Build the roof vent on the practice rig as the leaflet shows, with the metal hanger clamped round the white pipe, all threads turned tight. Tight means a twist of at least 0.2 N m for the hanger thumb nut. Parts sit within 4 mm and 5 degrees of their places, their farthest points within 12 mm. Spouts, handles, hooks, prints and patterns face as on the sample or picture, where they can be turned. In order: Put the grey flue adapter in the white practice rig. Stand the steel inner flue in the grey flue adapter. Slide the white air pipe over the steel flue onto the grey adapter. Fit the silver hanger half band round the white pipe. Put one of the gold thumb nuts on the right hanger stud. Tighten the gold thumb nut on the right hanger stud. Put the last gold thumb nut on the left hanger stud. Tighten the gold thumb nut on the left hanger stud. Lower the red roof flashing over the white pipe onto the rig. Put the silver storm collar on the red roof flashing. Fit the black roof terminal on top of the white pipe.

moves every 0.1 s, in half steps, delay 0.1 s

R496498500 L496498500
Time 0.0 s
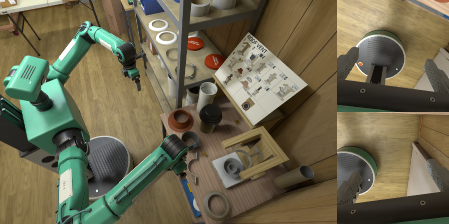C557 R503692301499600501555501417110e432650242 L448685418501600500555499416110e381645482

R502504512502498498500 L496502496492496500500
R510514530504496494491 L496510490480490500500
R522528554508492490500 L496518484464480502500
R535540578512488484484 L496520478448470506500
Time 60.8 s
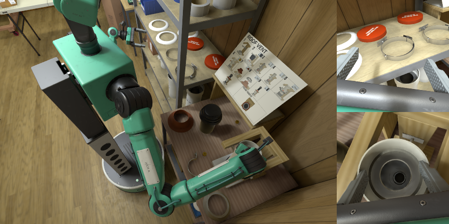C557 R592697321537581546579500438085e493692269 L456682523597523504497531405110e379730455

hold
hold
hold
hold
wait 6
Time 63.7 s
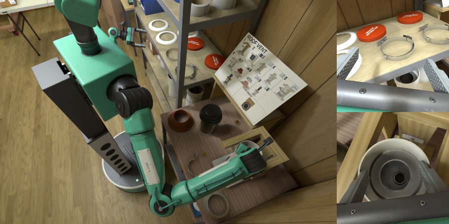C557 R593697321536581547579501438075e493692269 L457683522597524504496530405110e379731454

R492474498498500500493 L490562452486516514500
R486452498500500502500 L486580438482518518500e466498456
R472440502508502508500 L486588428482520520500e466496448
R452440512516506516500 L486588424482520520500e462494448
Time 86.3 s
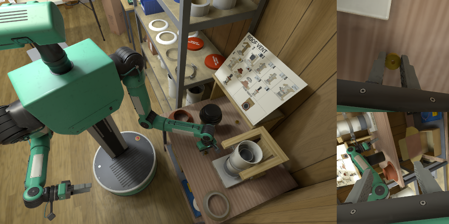C557 R403725286587543525458590491068e318716356 L556768344507598481407500463024e465729385

L510476476512510474500
L518460456520514458500
L526448440526518446500
L535438422532518438500
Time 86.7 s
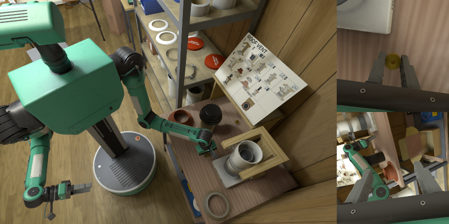C557 R403725286587543525458590491068e318716356 L559762337528596491407525472024e464729385

L541430410536516434500e514494472
L543426402536514430500
L545426400536512428500
L551426404534508428500
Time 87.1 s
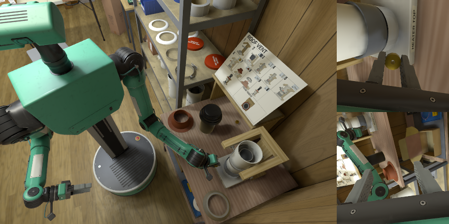C557 R403726285587543525458590492068e318716356 L568748318570571509429570495024e466728380

L557426410532506430500
L560430424530504432500
L558436440526504438500
L546450460518502454500
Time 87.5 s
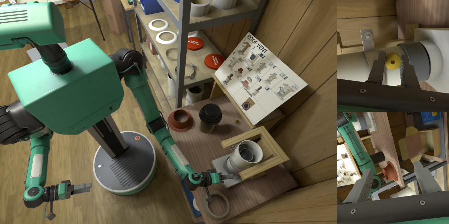C557 R402726285587543525458590492068e318716356 L579734301594531517467593514024e479723371

L532466476510502470500
L516482492506500484500
L504492500
L498498502500500500500
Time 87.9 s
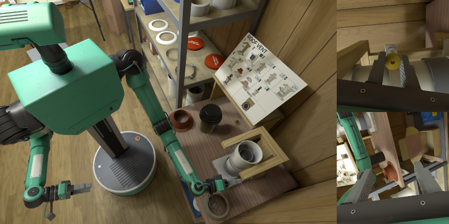C557 R402725285587543525458590491068e318716356 L586727294598504518491597524024e488718366

hold
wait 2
L514498508
L528498512
L532498514500502502500
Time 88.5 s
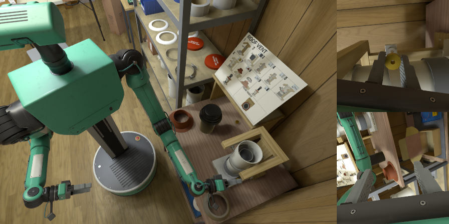C557 R402726285587543525458590492068e318716356 L587727295598505518491597524024e488718366

L528498514
L520498510
L516498508
L514498508
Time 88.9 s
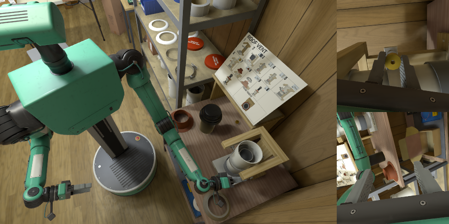C557 R403725286587543525458590491068e318716356 L593727297598506517490596524024e491717367

L514498508
L508498506
hold
hold
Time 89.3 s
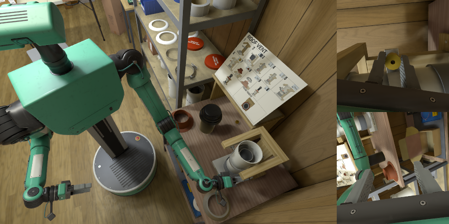C557 R402726285587543525458590492068e318716356 L596727298598506517490597524025e493716367

L498500504500500500514
hold
hold
hold
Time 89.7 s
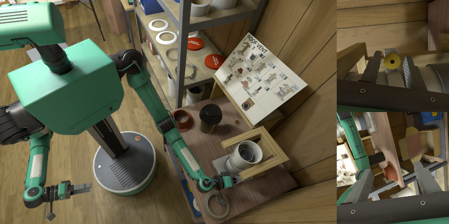C557 R402726285587543525458590491068e318716356 L596727298598506517490596524038e493716368

L498498500
L498498500504496500500
L498496500508490500500
L498496502514486500500
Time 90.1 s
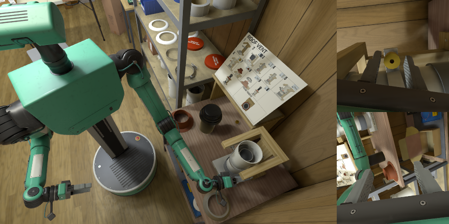C557 R402725286587543525458590491068e318716356 L596727298598505519490596526038e493716367

L498496502518484500500
L498498502518484500500
L498496500516484500500
L498498502514486500500
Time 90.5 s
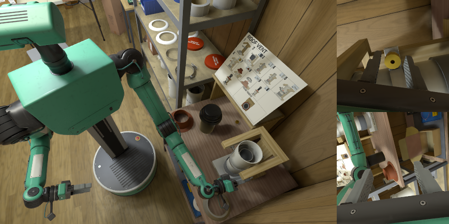C557 R402726285587543525458590492068e318716356 L596727298595502531486592536038e494712360

L498496502510490500500
L498498502506496500500
hold
hold
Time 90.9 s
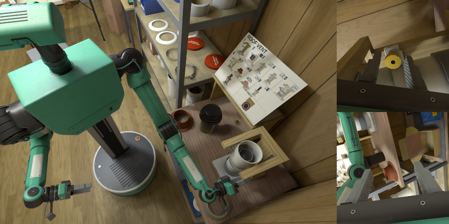C557 R402726285587543525458590491068e318716356 L596727298593500536484589542038e495709356

hold
hold
L500498502484500494500
L500498502464500486500
L498498502438500476500
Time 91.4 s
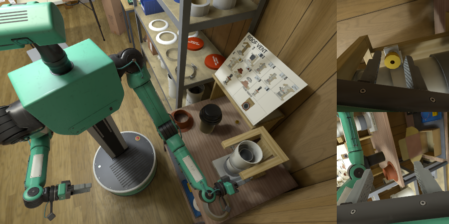C557 R402726285587543525458590492068e318716356 L596727298593500536487593534038e495709356

L498498502416500469500
L498498502406500465500
L500498502404500465500
L500498502402500465500
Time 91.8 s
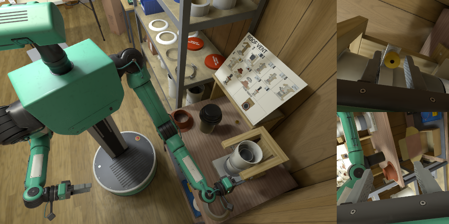C557 R402726285587543525458590492068e318716356 L595727298593500536510596475038e495709355

L500498502402500465500
L498498502402500465500
L498498502402500463500
L500498502402500463500
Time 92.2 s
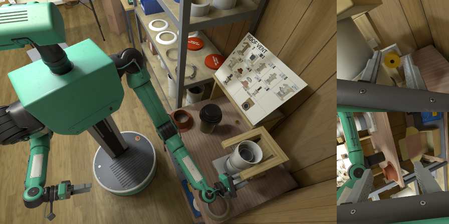C557 R402726285587543525458590491068e318716356 L596727298593500536531551420038e495709355

L500498502404500465500
L500498502404500465500
L498498502402500465500
L498498502402500465500
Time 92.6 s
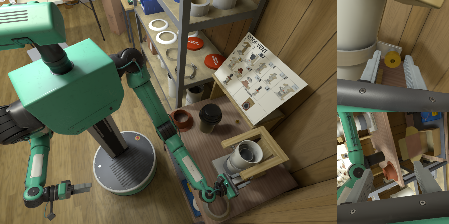C557 R402726285587543525458590492068e318716356 L596727298593500537536478409038e494709355

L498498502404500463500
L498498502404500463500
L500498500410500467500
L500498502442500478500
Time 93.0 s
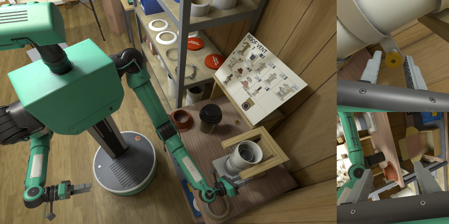C557 R402726285587543525458590492068e318716356 L596727298593500536520417448038e494709355

L498498502478500492500
L498498502
hold
L500498502500500500474
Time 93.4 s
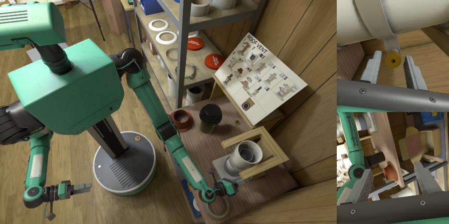C557 R402726285587543525458590491068e318716356 L596727298593500536514408464038e494709355

hold
hold
hold
L500498502506500502500
L500498502542500516500
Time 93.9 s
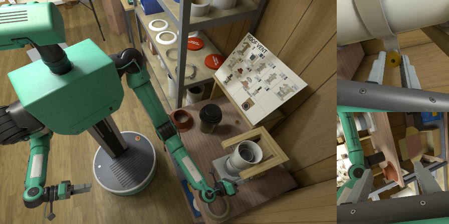C557 R402726285587543525458590492068e318716356 L596727298593500536514408464025e494709354

L500498504582500531500
L500498504602500537500
L500498504606500539500
L502498502606500539500
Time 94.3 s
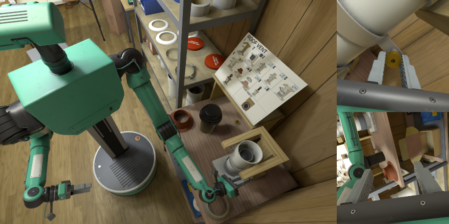C557 R402726285587543525458590492068e318716356 L596727298593500537530440425025e494709355

L502496502604500539500
L502496502604500539500e500496496
L504496502606502539500
L504496502606502539500
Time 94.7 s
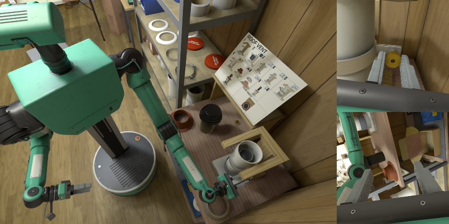C557 R402725285587543525458590491068e318716356 L596727298593500537536519409025e495709355

L504496502606502539500
L504498502604502539500
L504498500604502539500
L504498500606502539500
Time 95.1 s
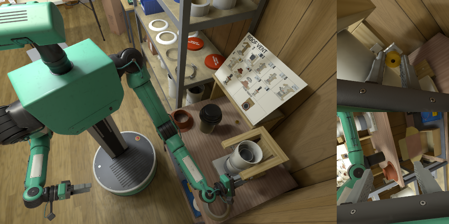C557 R402725285587543525458590491068e318716356 L595727298593500537519585451025e495709355

L504498500606502539500
L504498500604502539500
L504500500604502539500
L504500500606502541500
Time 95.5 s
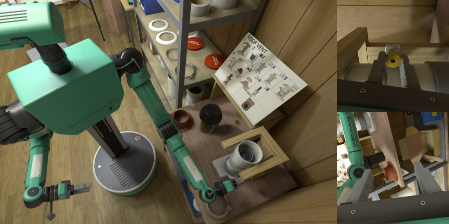C557 R402726285587543525458590491068e318716356 L595726299593500537490596525025e496709356

L504500500606502541500
L504500500606502539500
L504502500604502539500
L504502502604502541500e500498498
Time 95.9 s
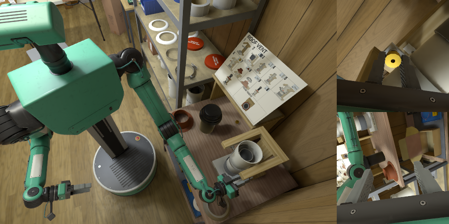C557 R402726285587543525458590492068e318716356 L596726298593500537467545583025e497708356

L504502502606502541500
L504502502606502541500
L504502502606500541500
L504502502604500539500
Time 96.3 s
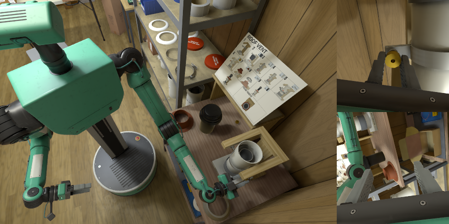C557 R402726285587543525458590491068e318716356 L596726298593500537466464587025e497708356

L504502504604502541500
L504502504606500541500
L502502504598500537500
L502500504562500524500
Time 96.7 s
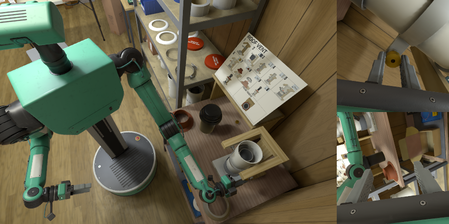C557 R402726285587543525458590492068e318716356 L596726298593500537486407534025e499707357

L502500504524500510500
hold
hold
L502500504494500500514
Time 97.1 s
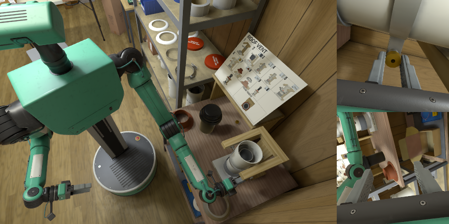C557 R402726285587543525458590492068e318716356 L596727298593500537497400507025e499707357

L502500504490500498500
L502498502482500492500
L500498502470500488500
L498496500440500478500
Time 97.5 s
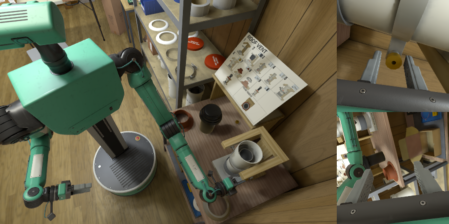C557 R403725285587543525458590491068e318716356 L596727299593500537495401514039e499707357

L498498502412500467500
L498498502400500463500
L498498502398500463500
L498496502398500461500
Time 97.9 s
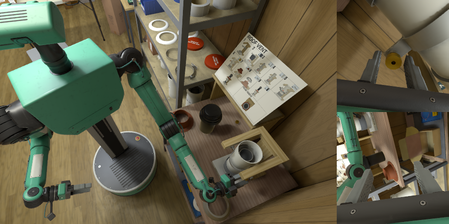C557 R402725285587543525458590491068e318716356 L596727298593500536476427563039e499708357

L498498502398500461500
L500500502396500461500
L500498502396500463500
L500496502398500463500
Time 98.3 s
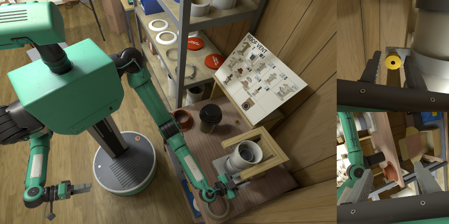C557 R402726285587543525458590492068e318716356 L596727298593500536464498593039e498708357

L498498502398498461500
L498498502396498461500
L500498502396500463500
L500498502398500463500
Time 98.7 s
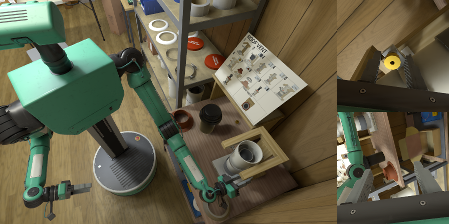C557 R402726285587543525458590492068e318716356 L596727298593500537474571565039e497708356

L498498502398500461500
L498498502396500461500
L498498502396500463500
L498498502398500463500
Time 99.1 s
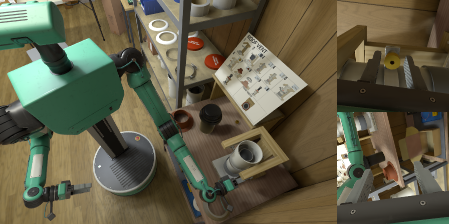C557 R402726285587543525458590491068e318716356 L596727298593500536501600497039e496708356

L500498502398500461500
L500498502396500461500
L500498500396500463500
L498498502398500463500
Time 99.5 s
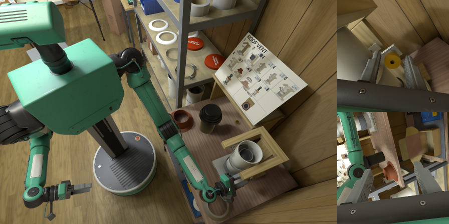C557 R402726285587543525458590492068e318716356 L596727298593500536527567431039e496708355

L498498502398500463500
L500498502396500461500
L500498502396500461500e494500492
L500498502398500463500
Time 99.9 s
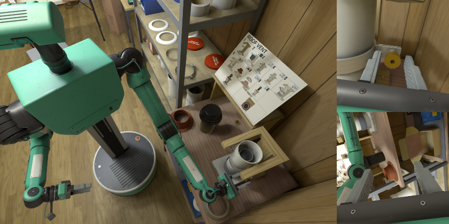C557 R402725285587543525458590491068e318716356 L596727298593500537536493407039e495708355

L498498502398500463500
L498498502396500461500
L498498502404500465500
L498498502440500478500
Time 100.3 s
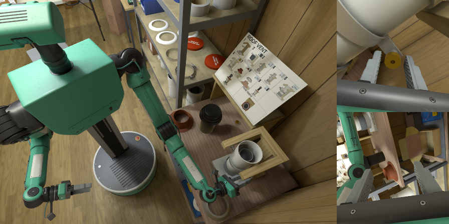C557 R402725285587543525458590492068e318716356 L596727298593500536526430434039e494709354

L498498502476500492500
L500500502496500498500
L500498502
L500498502500500500473
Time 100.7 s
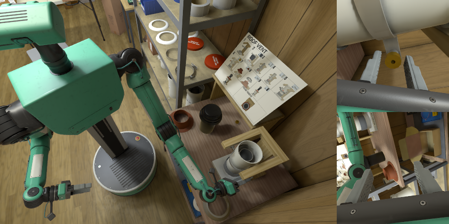C557 R402726285587543525458590491068e318716356 L596727298593501536515408464039e494709354

L498498502500500500500
hold
hold
L498498502508500502500
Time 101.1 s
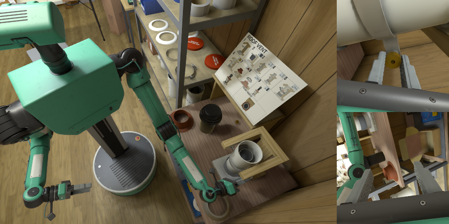C557 R402726285587543525458590491068e318716356 L596727298593500536514408464025e494709354

L498498502544500516500
L498498502582500531500
L498498502600500537500
L498498502604500539500
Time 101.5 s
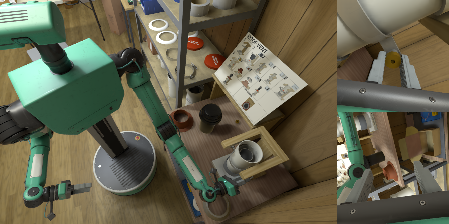C557 R402726285587543525458590491068e318716356 L596727298593501536525425438025e494709354

L498498502606500539500
L498498502606500539500
L500496502606500539500
L500496500604502539500
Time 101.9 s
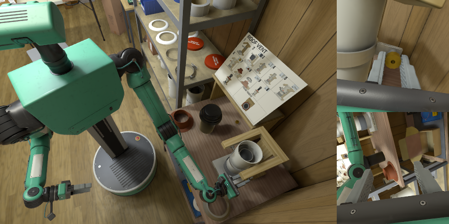C557 R403725285587543525458590491068e318716356 L596727299593500537537498407025e495708355

L500496500604502539500
L500498500606502539500
L500498500606502539500e498500496
L500498500606502539500
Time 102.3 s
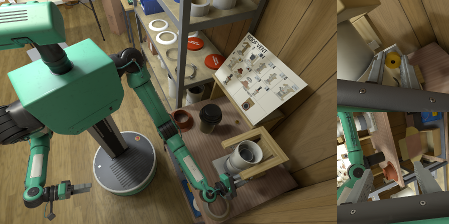C557 R402725286587543525458590491068e318716356 L596727299593500537525573436025e496708355

L500498498606502539500
L500498498604500539500
L500498498604502539500
L500500498606502539500
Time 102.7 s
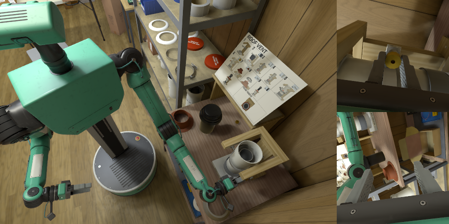C557 R402725286587543525458590491068e318716356 L596727299593500537498600506025e496708355

L500500498606502539500
L500500500606502541500
L500500500606500539500
L500502500606502539500
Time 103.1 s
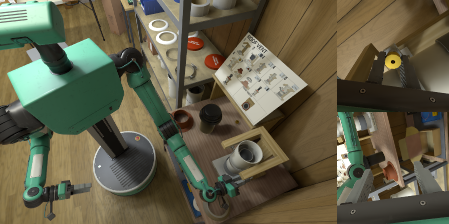C557 R402725286587543525458590491068e318716356 L596726299593500537471562573025e497708356

L500502500604502541500
L500502500604500541500
L500502500606500541500
L498502500606502541500
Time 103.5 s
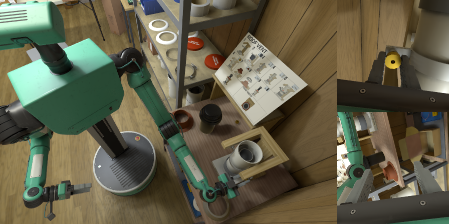C557 R402726285587543525458590491068e318716356 L596726299593500537464485592025e498708356

L498502500604502539500
L498502502604500539500
L498502502606500541500
L498500502598500537500
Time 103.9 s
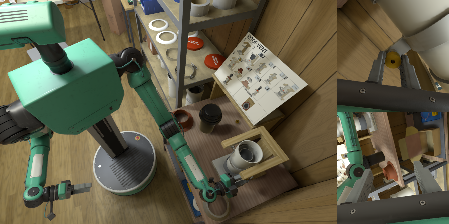C557 R402726285587543525458590491068e318716356 L597726298593500537479417552025e499707357

L498500502562500524500
L498500502524500510500
hold
hold
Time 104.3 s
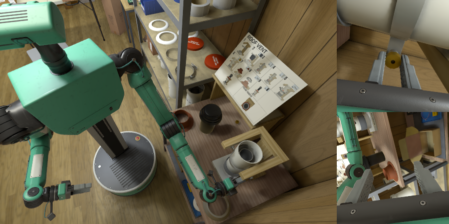C557 R402725285587543525458590491068e318716356 L597727298593500537497400507025e500707357

L498500502496500500514
L498500502492500498500
L498500502482500494500
L500496502468500488500
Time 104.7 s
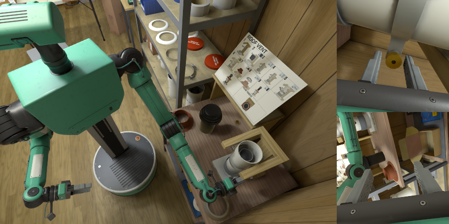C557 R402726285587543525458590492068e318716356 L596727298593500536497401510039e500707357

L500496502440500476500
L498498502414500467500
L498498502400500463500
L498498502398500463500
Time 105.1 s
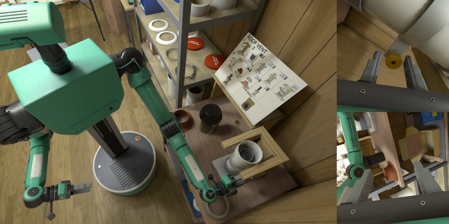C557 R402725285587543525458590491068e318716356 L597727298593500536481415548039e499708357

L500498502398500463500
L500498502396500461500
L498496500396500461500
L498498500398500463500e490500490
